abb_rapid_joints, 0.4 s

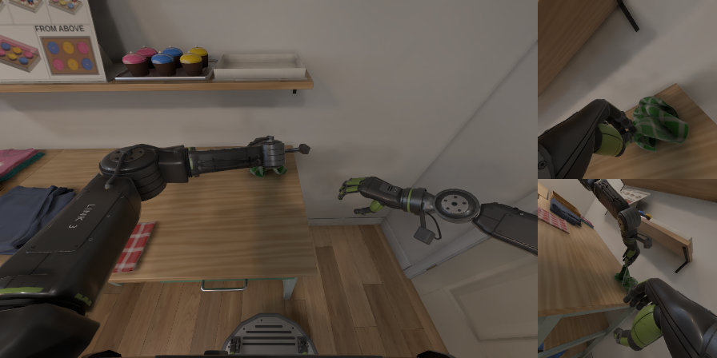R joints 70 86 -89 120 121 -18 -48, 430 -248 990, 28 31 -91, 59 68 42, 48, tips 15 15 124, 21 78 126, 4 78 125, -12 79 122, -27 80 109. L joints 85 11 -96 81 29 -81 93, 632 13 996, 32 8 -94, -92 -21 -33, 0, tips 16 -46 122, 24 -56 126, 4 -53 125, -12 -48 122, -27 -50 109. Torso joints 461. Base. Head 0 46. Camera 104 -3 1432, 70 0 -72, 0 -100 0
T_ROB_R: MoveAbsJ [69.8,86.0,-88.5,119.8,121.3,-17.5,-47.8], vmax, fine, tool0;
T_ROB_R: g_MoveTo 47.7;
T_ROB_R: Set_thumb [14.8,15.5,124.3];
T_ROB_R: Set_index [21.2,78.0,125.7];
T_ROB_R: Set_middle [3.8,78.4,125.2];
T_ROB_R: Set_ring [-12.3,78.8,121.5];
T_ROB_R: Set_little [-27.3,80.2,109.0];
T_ROB_L: MoveAbsJ [84.5,11.0,-95.9,81.3,28.5,-80.8,92.9], vmax, fine, tool0;
T_ROB_L: g_MoveTo 0.0;
T_ROB_L: Set_thumb [16.0,-46.3,121.8];
T_ROB_L: Set_index [24.1,-55.7,126.2];
T_ROB_L: Set_middle [3.9,-52.9,124.6];
T_ROB_L: Set_ring [-12.4,-48.2,121.8];
T_ROB_L: Set_little [-27.3,-50.4,109.5];
Set_torso [461.5];
Set_base [0.0,0.0,0.0];
Set_head [0.1,45.8];

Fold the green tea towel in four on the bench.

T_ROB_R: g_MoveTo 47.3;
T_ROB_R: Set_thumb [14.9,15.4,124.3];
T_ROB_R: Set_index [21.1,78.2,125.7];
T_ROB_R: Set_middle [3.9,78.4,125.2];
T_ROB_R: Set_ring [-12.3,78.4,121.6];
T_ROB_R: Set_little [-27.2,80.4,108.9];
T_ROB_L: MoveAbsJ [84.8,11.3,-95.7,82.2,28.3,-80.9,92.7], vmax, fine, tool0;
T_ROB_L: Set_thumb [19.1,-71.2,107.9];
T_ROB_L: Set_index [19.5,-36.0,117.7];
T_ROB_L: Set_middle [4.9,-44.9,120.6];
T_ROB_L: Set_ring [-12.4,-48.1,121.8];
T_ROB_L: Set_little [-27.3,-49.4,109.5];
Set_base [0.3,-0.2,0.0];
